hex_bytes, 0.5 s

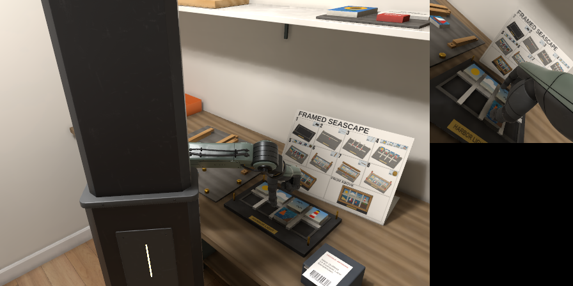R 199 689 907, 5 100 5, 66 -6 75, 40, tips 19 15 149, 19 97 150, 8 52 90, -13 48 80. Base. Camera 782, -1 47 88, 100 3 0

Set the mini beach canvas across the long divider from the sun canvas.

D66A296CC81984045FA55800800800800800800800800800800800800800800800
